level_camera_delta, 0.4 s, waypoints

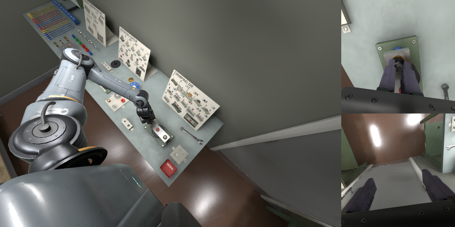R 494 320 -273, 0 100 0, -71 0 71, 94. L -153 806 251, 0 100 0, 92 0 39, 16. Base. Head 45 69. Camera 930, 0 93 36, 100 0 0

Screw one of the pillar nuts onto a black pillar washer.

R500500500 L500501500500604500496 B500500500 E499500
